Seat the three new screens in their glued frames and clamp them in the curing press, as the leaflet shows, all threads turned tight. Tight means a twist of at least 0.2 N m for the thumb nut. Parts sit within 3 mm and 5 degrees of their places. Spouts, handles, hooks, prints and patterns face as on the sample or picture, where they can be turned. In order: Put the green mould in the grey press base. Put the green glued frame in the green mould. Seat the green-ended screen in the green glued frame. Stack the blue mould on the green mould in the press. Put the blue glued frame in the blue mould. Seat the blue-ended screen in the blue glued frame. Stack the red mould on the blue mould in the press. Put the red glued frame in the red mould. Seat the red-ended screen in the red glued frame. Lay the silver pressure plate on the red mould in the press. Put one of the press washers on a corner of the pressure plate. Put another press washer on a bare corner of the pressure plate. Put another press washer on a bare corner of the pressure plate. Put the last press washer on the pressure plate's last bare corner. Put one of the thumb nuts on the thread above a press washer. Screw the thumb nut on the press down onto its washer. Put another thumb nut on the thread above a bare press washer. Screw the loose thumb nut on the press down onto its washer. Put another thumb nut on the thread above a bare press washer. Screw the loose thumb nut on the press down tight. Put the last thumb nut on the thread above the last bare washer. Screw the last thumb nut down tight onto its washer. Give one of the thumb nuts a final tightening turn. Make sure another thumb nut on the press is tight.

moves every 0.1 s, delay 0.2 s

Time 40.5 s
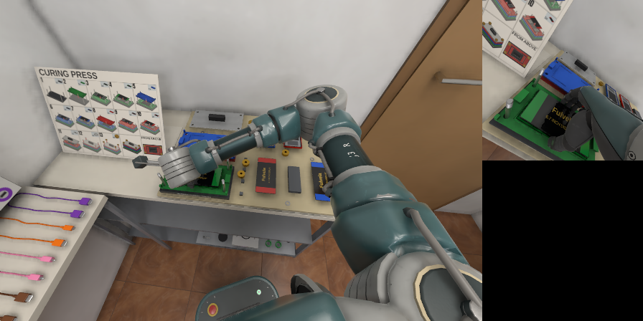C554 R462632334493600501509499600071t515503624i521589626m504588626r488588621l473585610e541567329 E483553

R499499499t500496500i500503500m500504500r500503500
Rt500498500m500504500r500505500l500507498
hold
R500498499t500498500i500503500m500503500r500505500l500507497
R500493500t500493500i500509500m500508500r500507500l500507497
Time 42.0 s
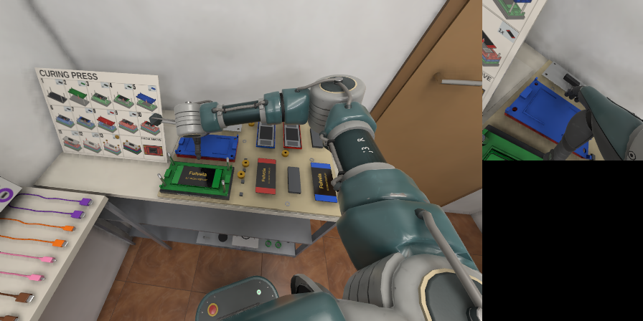C554 R467627366496600501512500599096t515480618i521613620m504615621r487615617l472612597e546561329 E483553

hold
hold
hold
R499500499
hold
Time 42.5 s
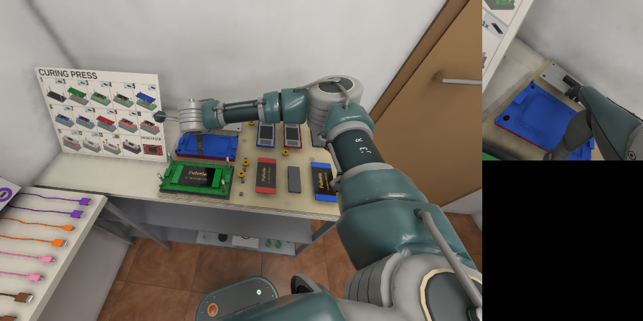C554 R467629369497600501513499599096t515480618i521614620m504615621r487615617l472612597e546562329 E483553

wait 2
R500502499
R500506499
R500511499
R499514498
R499512498
R499508499t500502502i500497502m500497502r500496502l500492506
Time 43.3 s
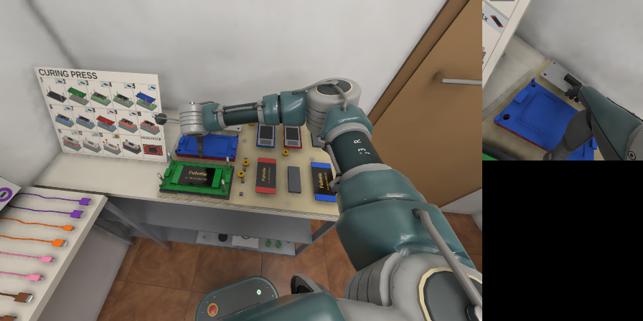C554 R467633369497600501513499599096t515480618i521614620m504615621r487615617l472612597e545564329 E483553

R500504499t500508505i500492505m500491505r500490504l500490507
R500502499t500512505i500488505m500488504r500488504l500492505
Rt500505501i500497501m500498500r500494502l500498501
Rt500508502i500497501m500501499r500497501
Rt499513503i500496501m500501499
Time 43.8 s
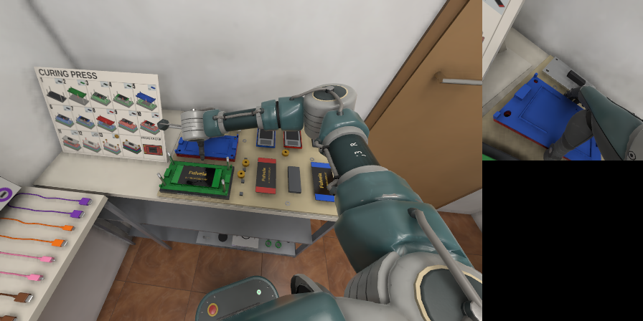C554 R467636369497600501512499599096t515484622i521608623m504607625r487607621l472602603e545566329 E483553

Rm500499500
R499499499i500494502m500498501
R499495499t499510502i500493502r500496501
R499490499t499509502r501500500
R499481499m500497500
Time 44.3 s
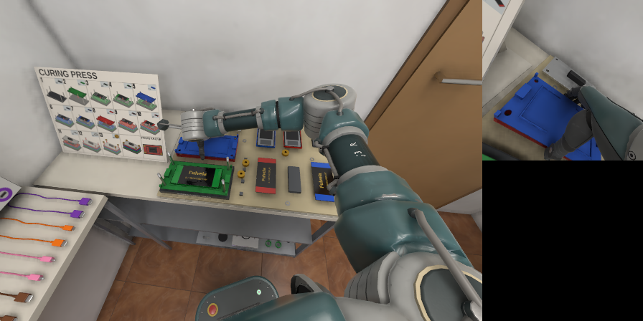C554 R467636369497600501513499599096t516487622i521609622m504609624r487608621l473600604e545566329 E483553

R500472498e501483502
R499462493
R498457486
R496465472
R493477459500500499500
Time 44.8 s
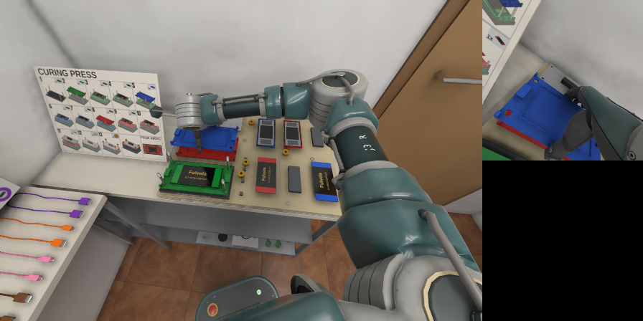C554 R467621367496600501513499599096t515487622i521609622m504609624r488609620l472601604e546559329 E483553

R492491453e491494501
R492502453
R494506460
R495506468
R497503479500500500500
